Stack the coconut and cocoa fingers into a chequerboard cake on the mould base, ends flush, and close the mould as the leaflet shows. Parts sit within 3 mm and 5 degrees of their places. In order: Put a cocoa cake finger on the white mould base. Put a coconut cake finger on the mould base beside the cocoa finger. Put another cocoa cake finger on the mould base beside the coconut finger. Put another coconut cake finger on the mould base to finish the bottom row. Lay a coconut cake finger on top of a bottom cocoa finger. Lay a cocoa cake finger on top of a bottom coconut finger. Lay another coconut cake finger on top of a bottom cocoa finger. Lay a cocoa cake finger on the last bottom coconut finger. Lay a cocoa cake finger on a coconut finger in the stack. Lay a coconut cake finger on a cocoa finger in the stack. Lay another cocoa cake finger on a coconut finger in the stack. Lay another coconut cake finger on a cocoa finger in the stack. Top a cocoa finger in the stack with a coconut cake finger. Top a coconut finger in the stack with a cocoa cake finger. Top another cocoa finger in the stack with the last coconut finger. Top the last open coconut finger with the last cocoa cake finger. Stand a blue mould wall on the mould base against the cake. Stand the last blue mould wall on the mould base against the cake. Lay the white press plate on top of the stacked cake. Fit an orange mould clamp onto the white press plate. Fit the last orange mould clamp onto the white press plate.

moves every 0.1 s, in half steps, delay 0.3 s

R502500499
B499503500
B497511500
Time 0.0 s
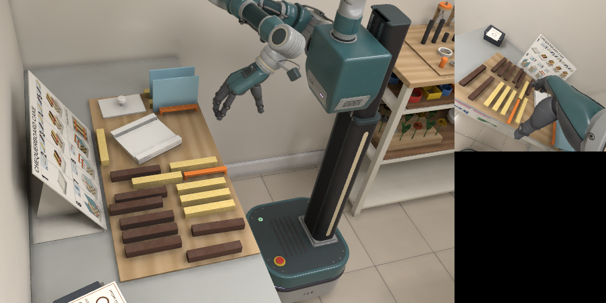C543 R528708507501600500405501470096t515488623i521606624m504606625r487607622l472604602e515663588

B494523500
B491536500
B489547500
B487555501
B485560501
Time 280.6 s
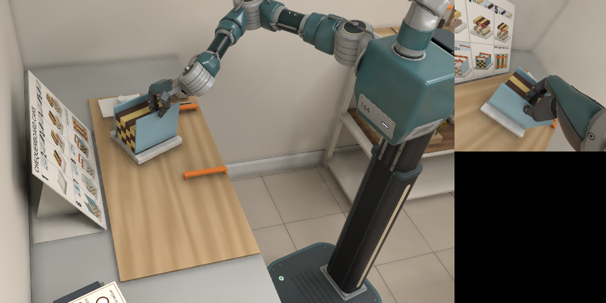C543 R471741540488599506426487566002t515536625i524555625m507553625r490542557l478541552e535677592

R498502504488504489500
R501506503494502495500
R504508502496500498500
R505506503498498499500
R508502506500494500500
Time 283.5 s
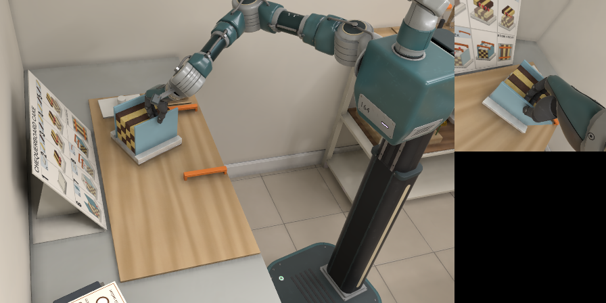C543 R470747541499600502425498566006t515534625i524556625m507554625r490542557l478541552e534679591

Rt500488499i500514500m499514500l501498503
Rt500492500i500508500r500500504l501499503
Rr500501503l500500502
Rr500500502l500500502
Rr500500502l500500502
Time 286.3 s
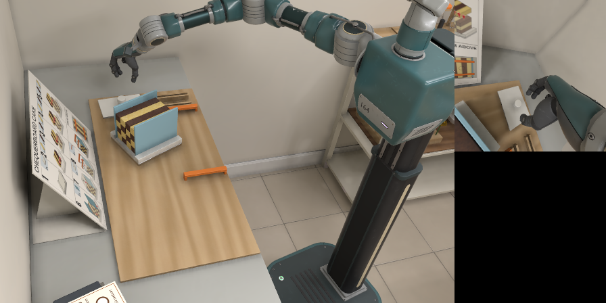C543 R439744587501600500412501548044t515517624i524576625m506576625r490541566l478539559e540676597

R499566506
R502544501
R503520499
R504504497
hold
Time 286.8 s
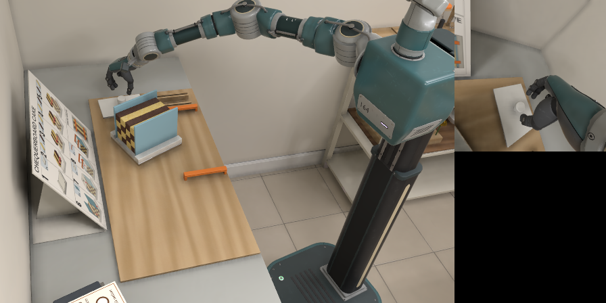C543 R434763593501600500410500544044t515517624i524576625m506576625r490541566l478539559e534684590

R505498498
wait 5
R505496496
hold
hold
hold
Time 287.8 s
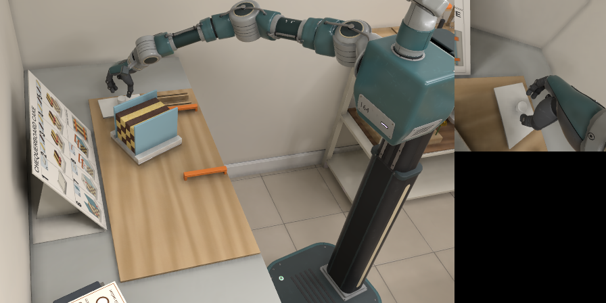C543 R434765593500600501410500545044t515517624i524576625m506576625r490541566l478539559e534686588

R503516499t500504500i500496500m500496500
R500536500t500506500i500495500m500495500
R501538498m500495500
R502524496499500502500t500505500i500496500m500495500
R506510496t500504500i500496500m500495500
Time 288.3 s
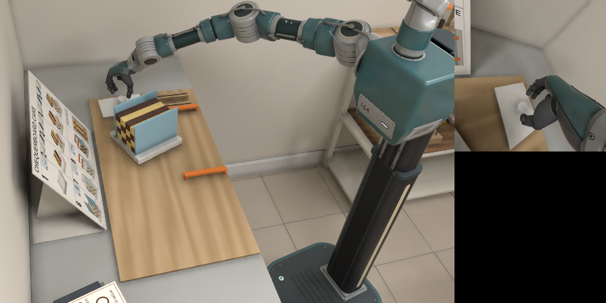C543 R434767593500600501411500545041t515518624i524574625m506574625r490541566l478539559e534686588

Rt500504500i500496500m500495500
Rt500505500i500496500m500495500
Rt500505500i500496500m500495500
Rt500501500i500496500m500499500
Rt500500499i500496500
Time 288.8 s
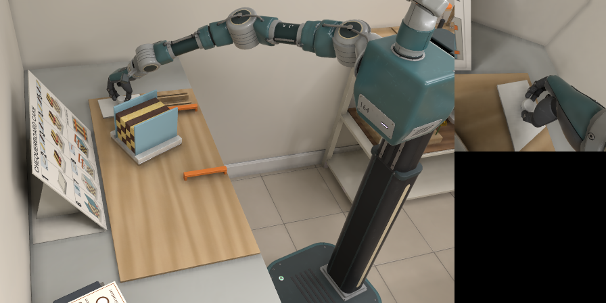C543 R433772593500600500411500545027t515525625i524567625m506567626r490541566l478539559e532690585

Ri500495500
Rt500503499i499500500m500498499
Rt501511498i499498499m500494498r500500499l500500499
Rt502518496i499495498m500492497r500500497l501500497
hold
Rt501515496i499494498m500492497r500500497l501501497
Rr499500497l501501498
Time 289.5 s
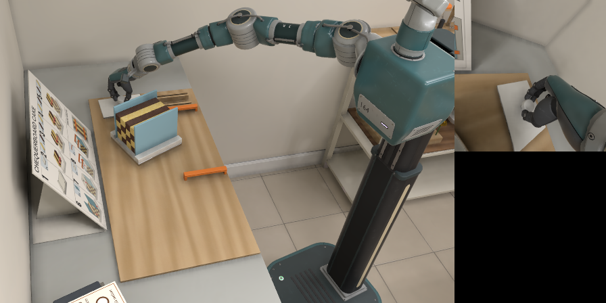C543 R433772593500600500411500545022t515527624i523563625m506565626r490541565l478539559e532690585

R504492500t501515496m500491497l500501498
R505472498t501516496i499494498r500500497l500500498e500484504
R504444497i499493498l500500498
R505416494t501518495m499490496r500501497l500501498
R509398491500498500500i499492498l500501498
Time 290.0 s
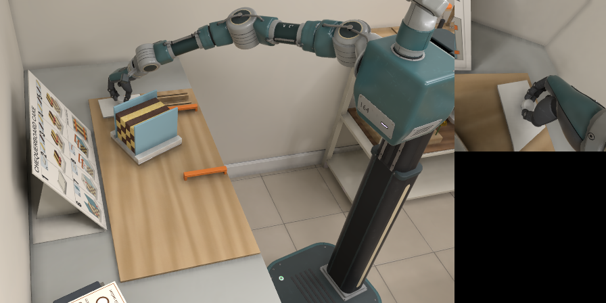C543 R433772593500600500411500545021t515528624i524563625m506565626r490541561l479540554e532690585

R515388483500496500500t501520493i499491497m500489495r500501498
R521388473498494499500t501519494r500501498l500501499
R530396455498490499500
R538408439500486500500r499501499
R548432419500482500500
